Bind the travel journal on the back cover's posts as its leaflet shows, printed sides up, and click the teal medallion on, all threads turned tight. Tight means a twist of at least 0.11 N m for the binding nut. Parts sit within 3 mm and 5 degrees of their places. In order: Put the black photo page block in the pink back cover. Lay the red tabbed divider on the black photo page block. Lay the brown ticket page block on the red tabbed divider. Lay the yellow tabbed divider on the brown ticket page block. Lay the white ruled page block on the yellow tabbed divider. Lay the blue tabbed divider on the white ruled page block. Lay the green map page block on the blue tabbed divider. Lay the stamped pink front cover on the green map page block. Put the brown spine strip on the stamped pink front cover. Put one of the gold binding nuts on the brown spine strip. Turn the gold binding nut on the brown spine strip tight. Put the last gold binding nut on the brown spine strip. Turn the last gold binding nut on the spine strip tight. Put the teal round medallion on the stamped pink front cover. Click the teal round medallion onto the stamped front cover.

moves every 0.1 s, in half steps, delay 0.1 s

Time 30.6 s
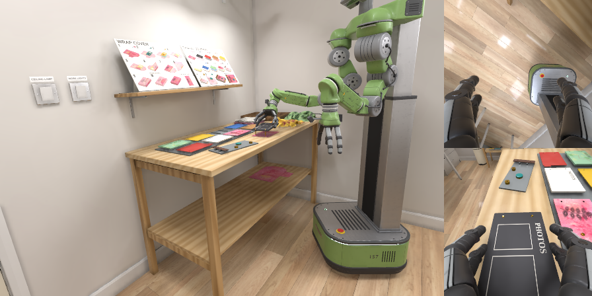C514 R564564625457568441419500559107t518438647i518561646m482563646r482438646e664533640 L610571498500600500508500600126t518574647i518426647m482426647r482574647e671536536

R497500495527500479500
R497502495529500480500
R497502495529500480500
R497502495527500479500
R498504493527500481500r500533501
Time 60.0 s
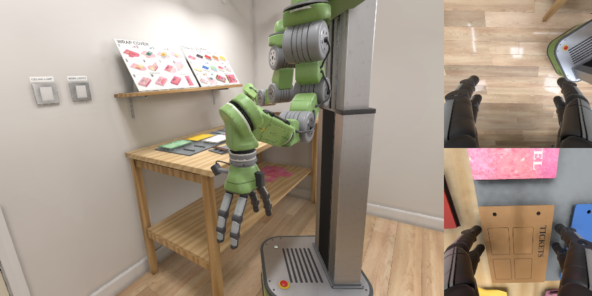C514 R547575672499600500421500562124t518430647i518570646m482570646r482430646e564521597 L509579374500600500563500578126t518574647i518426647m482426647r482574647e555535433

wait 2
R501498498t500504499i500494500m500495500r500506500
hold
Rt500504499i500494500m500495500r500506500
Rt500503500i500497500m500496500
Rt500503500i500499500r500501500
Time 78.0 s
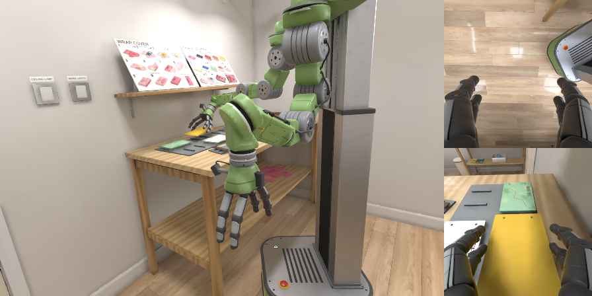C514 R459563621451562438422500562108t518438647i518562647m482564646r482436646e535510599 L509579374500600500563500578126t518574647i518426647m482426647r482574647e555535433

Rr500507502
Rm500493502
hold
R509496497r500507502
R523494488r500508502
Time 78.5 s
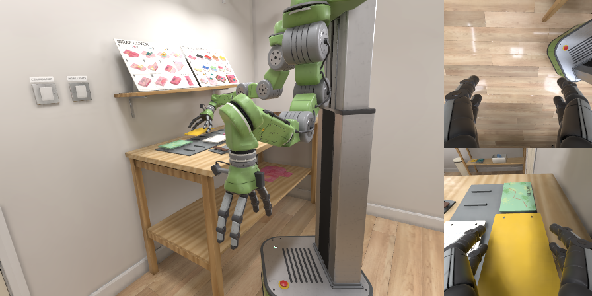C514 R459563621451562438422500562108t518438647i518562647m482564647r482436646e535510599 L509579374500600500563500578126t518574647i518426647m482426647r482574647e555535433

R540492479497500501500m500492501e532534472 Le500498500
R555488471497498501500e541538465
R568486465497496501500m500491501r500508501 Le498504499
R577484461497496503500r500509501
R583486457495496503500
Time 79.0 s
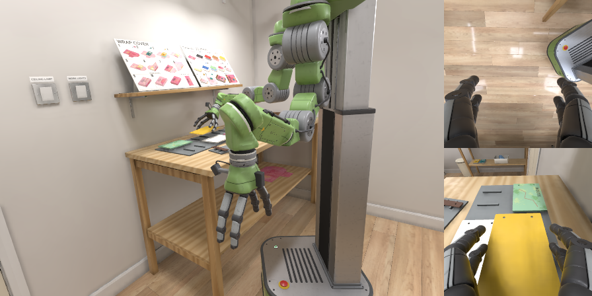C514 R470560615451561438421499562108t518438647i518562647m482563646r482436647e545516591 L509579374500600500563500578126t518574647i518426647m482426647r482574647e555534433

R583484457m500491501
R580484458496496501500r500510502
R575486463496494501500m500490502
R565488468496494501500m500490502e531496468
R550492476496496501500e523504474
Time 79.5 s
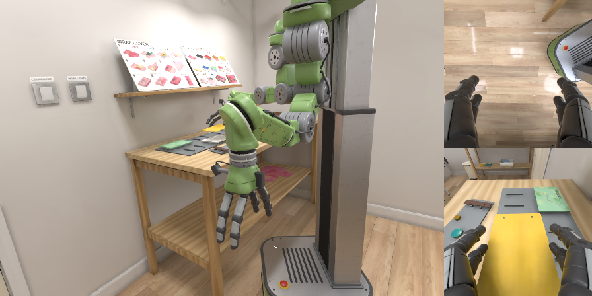C514 R491556605451559436420499560108t518438647i518562647m482563646r482437646e559516577 L509579374500600500563500578126t518574647i518426647m482426647r482574647e555535433

R535494484m500489502r500511502e516502484
hold
R505500497
Rr500511501
Rm500488502r500512501
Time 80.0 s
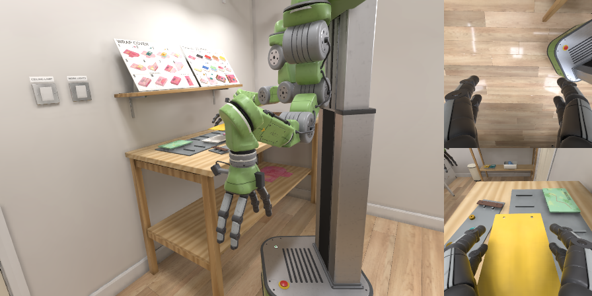C514 R498555601451558434419500559108t518438647i518562647m482563646r482437646e562517573 L509579374500600500563500578126t518574647i518426647m482426647r482574647e555535433

hold
hold
Rm500487502r500512502
B499499500
B497498500
Rr500513502 B496498500
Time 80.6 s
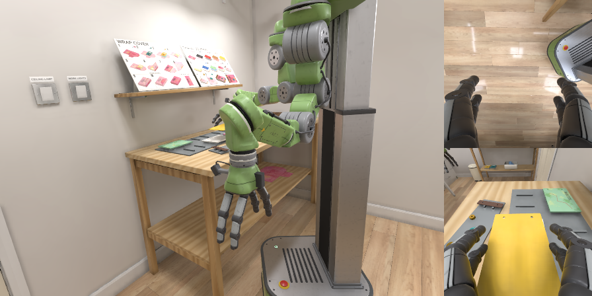C514 R498555601452558434419500559108t518438647i518562647m482563646r482437646e562517573 L509579374500600500563500578126t518574647i518426647m482426647r482574647e555535433

Rm500486502 B495497500
B494496500
B493496500
Rr500514503 B492496500
Rm500485503 B492495500
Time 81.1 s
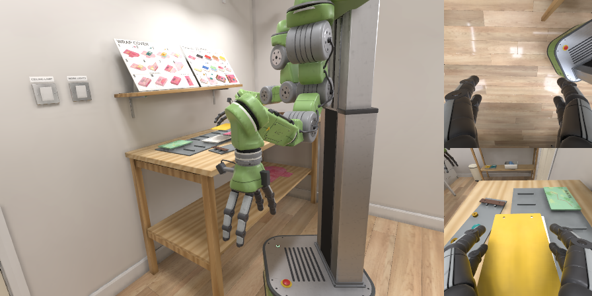C514 R502555603452557434419500559108t518438647i518562647m482563646r482437646e565516575 L512579376500600500563500578126t518574647i518426647m482426647r482574647e558535434

B491494500
B491494500
Rm500485502r500515502 L502498501 B491495501
B492495501
Rm500485502 B492495500
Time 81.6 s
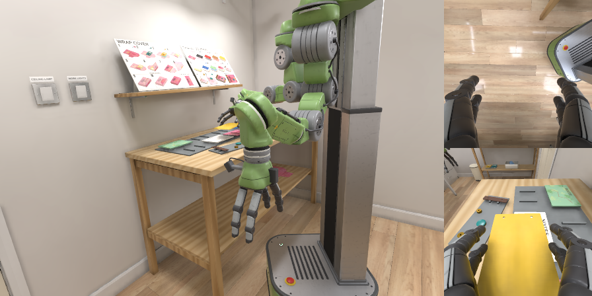C514 R507555605452557434419500559108t518438647i518562647m482563647r482437647e570517577 L518579378500600500562500578126t518574647i518426647m482426647r482574647e563535437

Rr500516502 B493496500
B493496500
Rm500484502 B494497500
B496497500
Rr500517502 B497498500
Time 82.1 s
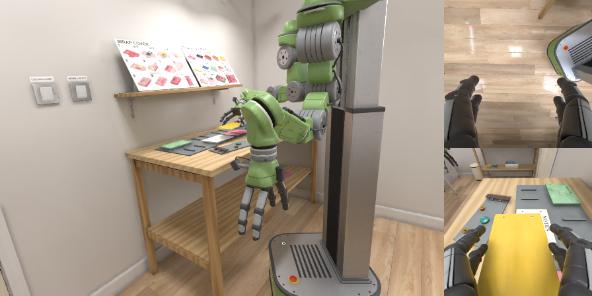C514 R510555607452557434419500559108t518438647i518562647m482563647r482437647e574517579 L521579380500600500563500578126t518574647i518426647m482426647r482574647e567535439

hold
hold
Rm500484502 B499499500
Rm500483501 B498499500
Rr500518502 B496498500
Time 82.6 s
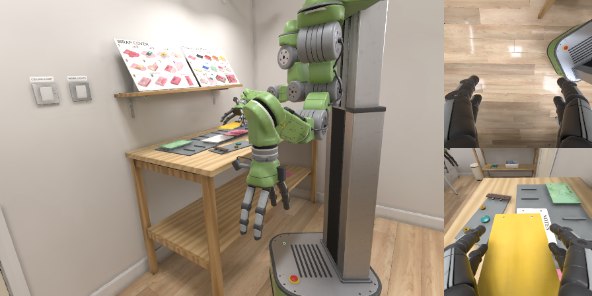C514 R511555607452558434419500559108t518438647i518562647m482563647r482437647e575517580 L522579381500600500563500578126t518574647i518426647m482426647r482574647e568535439

B495497500
B494496500
B493496500
B492495500
B491495500
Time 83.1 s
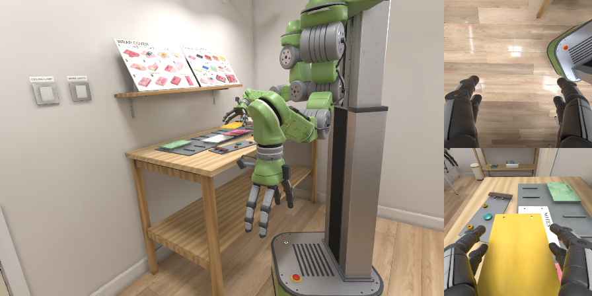C514 R515555609452557434419500559108t518438647i518562647m482563646r482437647e578516581 L525579382500600500563500578126t518574647i518426647m482426647r482574647e571535441

Rm500482502r500519502 B491495500
Rr500519501 B491494500
B492494500
B492495501
Rr500519502 B492496501
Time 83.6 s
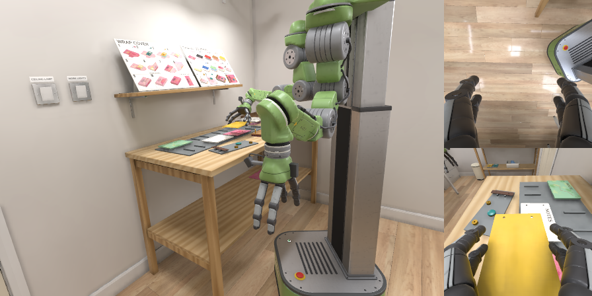C514 R519555612452557434419500559108t518438647i518562647m482563646r482437646e583517584 L530579385500600500563500578126t518574647i518426647m482426647r482574647e576535443

B492496500
Rm500481503 B493496500
B495496500
Rr500520503 B496497500
B497498500
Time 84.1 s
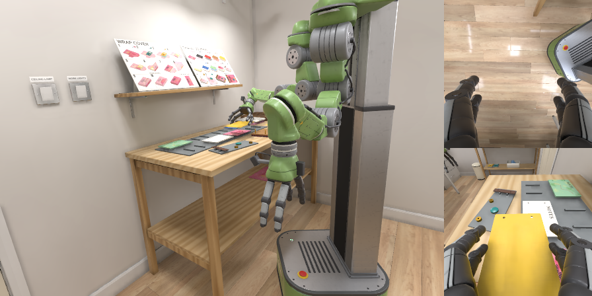C514 R523555613452557434419500559108t518438647i518562647m482563646r482437646e587517585 L534579387500600500562500578126t518574647i518426647m482426647r482574647e580535445

hold
Rm500480502
Rr500520502 B499500500
Rm500479502 B497499500
B496497500
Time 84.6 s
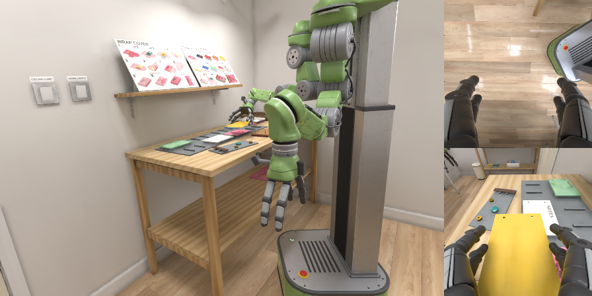C514 R524555613452558434419500559108t518438647i518562647m482563646r482438646e588517586 L535579387500600500562500578126t518574647i518426647m482426647r482574647e581535445

B495496500
B494496500
Rm500479502r500521502 B493496500
Rm500478502 B492496500
B491495500
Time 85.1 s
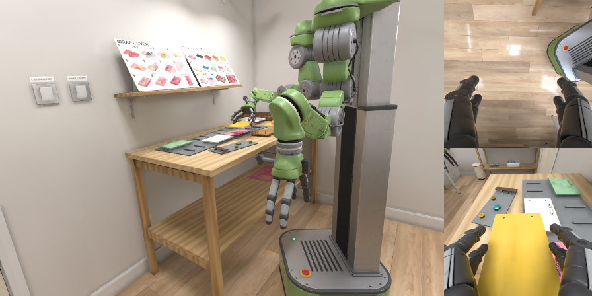C514 R527555615452557434419500559108t518438647i518562647m482563646r482437646e591517587 L538579389500600500562500578126t518574647i518426647m482426647r482574647e584535447

B491495500
B491494500
B491494500
Rm500477502 B492495500
B492496500
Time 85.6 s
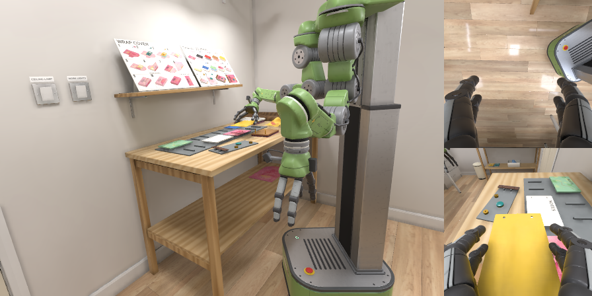C514 R532555618452557434419500559108t518438647i518562647m482563646r482437646e596517590 L543579391500600500562500578126t518574647i518426647m482426647r482574647e589535450

B493496500
Rr500522502 B494496501
B495496500
B495497500
Rm500476502 B497498500
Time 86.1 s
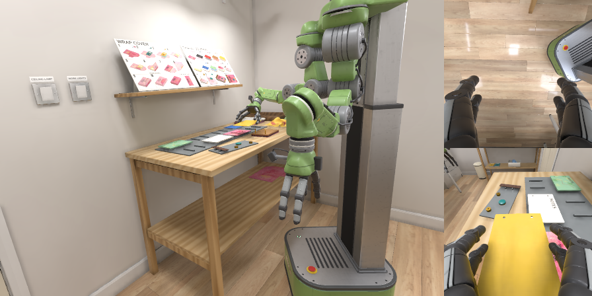C514 R536555620452557434419500559108t518438647i518562647m482563646r482437646e599517592 L547579393500600500562500578126t518574647i518426647m482426647r482574647e593535451

hold
hold
B498500500
B497499500
B496497500
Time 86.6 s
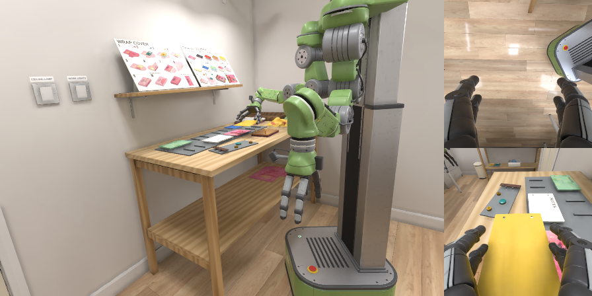C514 R536555620452558434419500559108t518438647i518562647m482563646r482437646e600517592 L548579393500600500562500578126t518574647i518426647m482426647r482574647e594535452

Rm500475502 B495496500
Rr500523502 B494496500
B493496500
B492496500
B491495500
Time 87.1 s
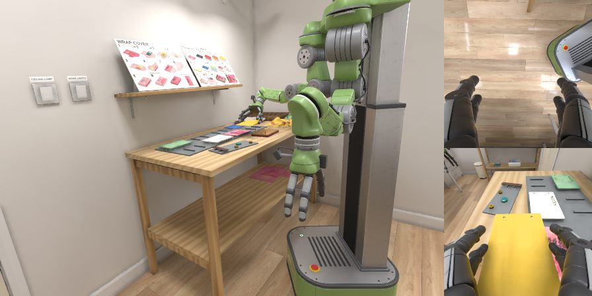C514 R540555622452557434419500559108t518438647i518562647m482563646r482437646e603517594 L551579395500600500562500578126t518574647i518426647m482426647r482574647e597535454

B491495500
Rm500474502 B491494500
B492494500
B492495501
Rm500474501 B492496501
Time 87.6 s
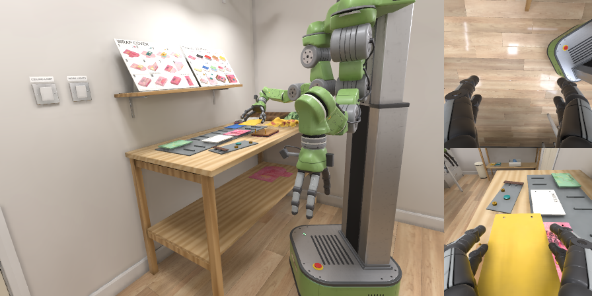C514 R545555624452557434419500559108t518438647i518562647m482563646r482437646e608517597 L556579398500600500562500578126t518574647i518426647m482426647r482574647e602535456

Rr500524502 B492496500
B494496500
B495496500
B496497500
Rm500474502 B497498500
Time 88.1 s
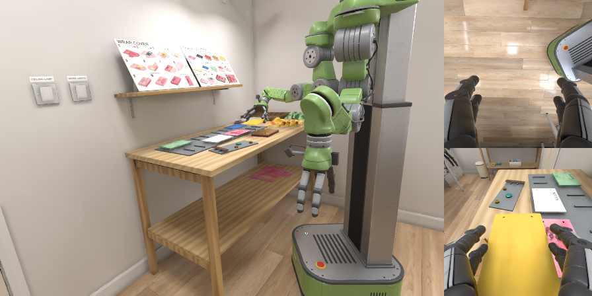C514 R548555626452557434419500559108t518438647i518562647m482562646r482437646e612517598 L560579399500600500562500578126t518574647i518426647m482426647r482574647e606535458

hold
Rr500525502 B499500500
B498499500
B496498500
B494497500
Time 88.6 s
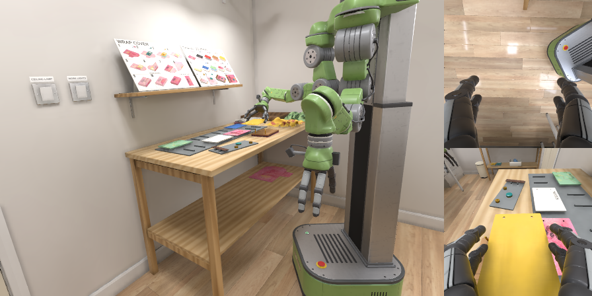C514 R549555626452558434419500559108t518438647i518562647m482562646r482437646e613517599 L561579400500600500562500578126t518574647i518426647m482426647r482574647e607535458

B493496500
Rr500526502 B492495500
Rm500473502 B492495500
B492495500
B493495500
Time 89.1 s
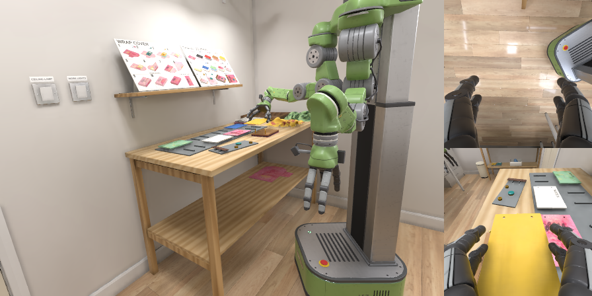C514 R554555629452557434419500559108t518438647i518562647m482562646r482437646e617517601 L565579402500600500562500578126t518574647i518426647m482426647r482574647e611535460

B493496500
B494497500
Rr500527502 B496498500
hold
hold
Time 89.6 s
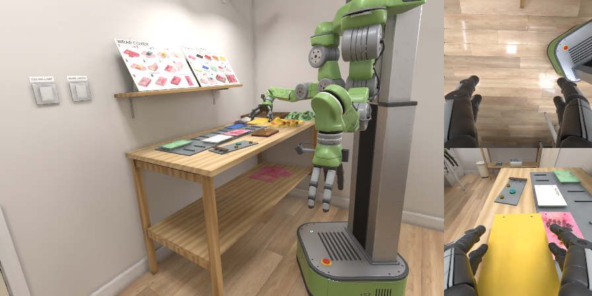C514 R557555630452557434419500559108t518438647i518562647m482562646r482437646e620517603 L569579403500600500562500578126t518574647i518426647m482426647r482574647e614535462

hold
hold
hold
hold
R504502501r500528502
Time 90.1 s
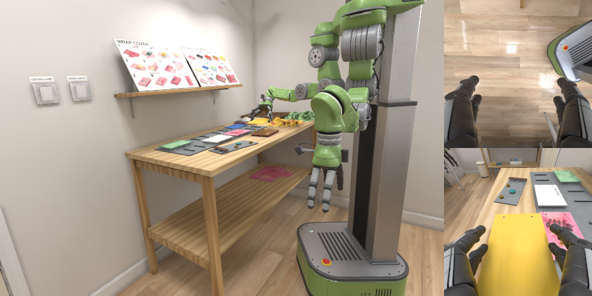C514 R556555630452557434419500559108t518438647i518562647m482562646r482437646e620517603 L568579403500600500562500578126t518574647i518426647m482426647r482574647e614535462

R504508501
R506518500m500472503e502522501 Le500498500
R514524502e504526499 Le500496500
R530526503
R546522506m500472502
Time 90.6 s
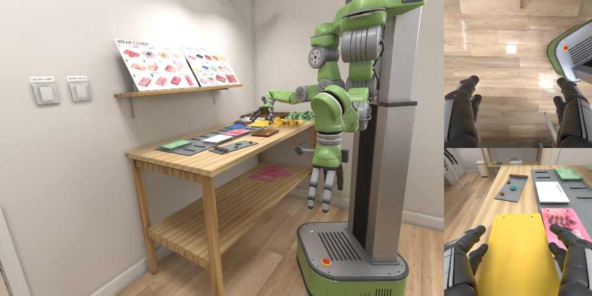C514 R558559631452557434419500558108t518438647i518562647m482563647r482437646e621520603 L568579403500600500562500578126t518574647i518426647m482426647r482574647e614535462

R547514504
R539506504
R525502501r500529502
R515500500
Rm500472501
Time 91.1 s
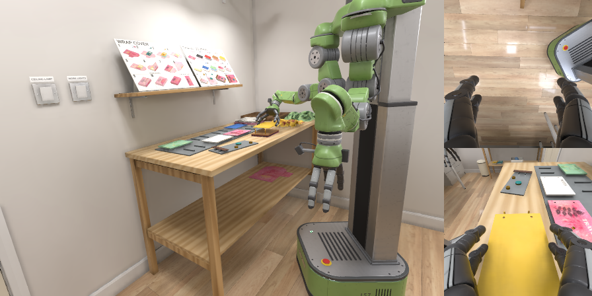C514 R568562631452557434419500559108t518438647i518562647m482563647r482437646e624519601 L568579403500600500562500578126t518574647i518426647m482426647r482574647e614534462

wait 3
Rm500471501
hold
hold
R496500492r500530502
R492500485
R490500480
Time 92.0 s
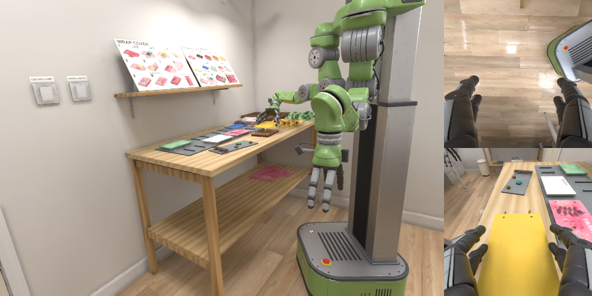C514 R568562631452557434419500559108t518438647i518562647m482562647r482437646e624519601 L568579403500600500562500578126t518574647i518426647m482426647r482574647e614534462

R486498477m500471500r500530501
R488500479
R492500485
R498500493
R499500497r500531502
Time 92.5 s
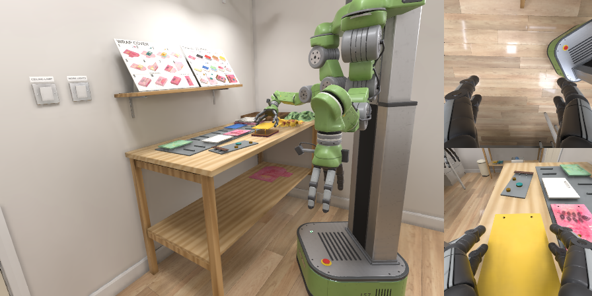C514 R564562626452558434419500559108t518438647i518562647m482562646r482437646e625521597 L568579403500600500562500578126t518574647i518426647m482426647r482574647e614534462

R501502498r500531501
R503504499m500471501
R502508501
R502510501
R502514501
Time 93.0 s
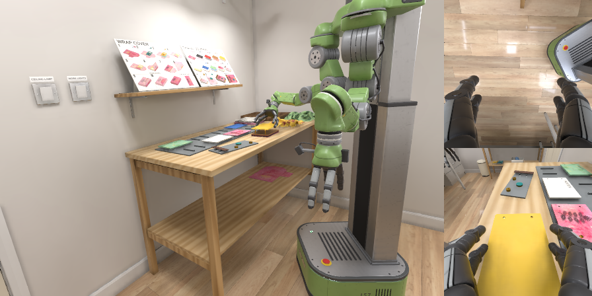C514 R564564626452557434419500559108t518438647i518562647m482562646r482437646e625522597 L568579403500600500562500578126t518574647i518426647m482426647r482574647e614534462

R502516501
R502520501
R502522501m500471502r500532501
R503518499
R503510499
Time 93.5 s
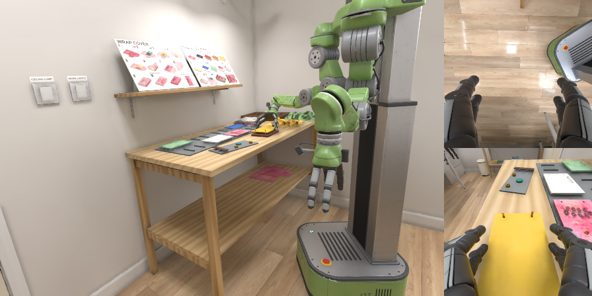C514 R564569626452557434419500558108t518438647i518562647m482562646r482437646e624525597 L568579403500600500562500578126t518574647i518426647m482426647r482574647e614534462

Rm500470502
R502500501
hold
hold
Rm500469502
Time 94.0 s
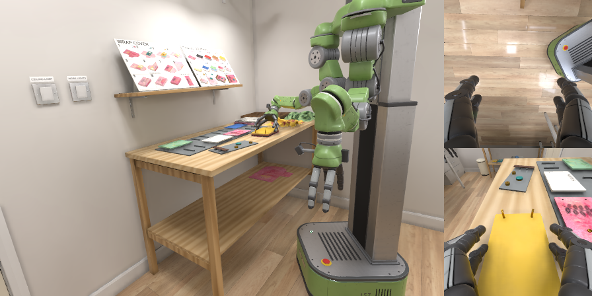C514 R564570626452557434419500559108t518438647i518562647m482563646r482438646e624526597 L568579403500600500562500578126t518574647i518426647m482426647r482574647e614534462

Rt500497500i500503500m500472504r500529503
Rt500492500i500508500m500478506r500523505
Rm500479506r500522506
Rm500480505r500520505
Rm500481504r500519504
R501500498m500482503r500517503
Rm500484503r500516503
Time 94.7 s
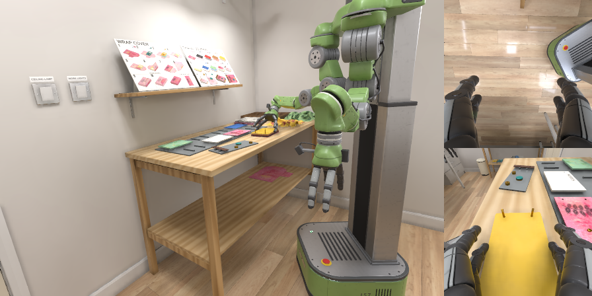C514 R564570626452558434419500559124t518430647i518570647m482563649r482438649e625526597 L568579403500600500562500578126t518574647i518426647m482426647r482574647e614534462

Rm500485503r500514503
Rm500487502r500513502
Rm500488502r500511502
Rm500489501r500510501
Rm500491501r500508501
Rm500492501r500507501
Rm500493501r500506501
Rm500495501r500505501
Rm500496500r500504500
Rm500497500r500503500
Rm500498500r500501500
Rm500499500r500500499
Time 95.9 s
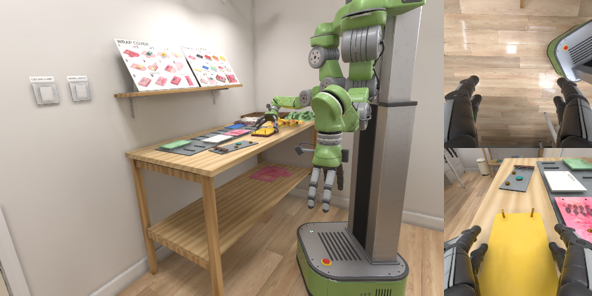C514 R564570626452557434419500559124t518430647i518570647m482564648r482436648e625526597 L568579403500600500562500578126t518574647i518426647m482426647r482574647e614534462

Rm500501500r500499500
Rm500502500r500499500
Rm500502500r500498500
Rm500504499r500497499
Rm500504499r500496499
hold
